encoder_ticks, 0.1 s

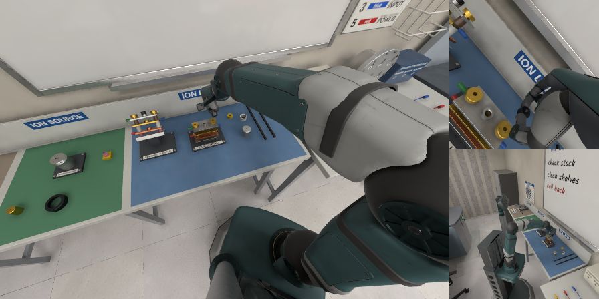R joints -51 4 107 30 0, 382 416 130, 2 2 -100, 63 78 3, 6, tips 18 32 107, 18 60 108, 7 45 63. Torso joints 460. Base. Head 23 58. Camera 3 199 547, 49 20 -85, 38 -92 0
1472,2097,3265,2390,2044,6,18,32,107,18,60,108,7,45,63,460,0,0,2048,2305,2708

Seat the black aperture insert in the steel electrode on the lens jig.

1431,2082,3293,2378,2045,0,19,44,100,21,45,99,7,45,63,460,0,0,2048,2305,2708
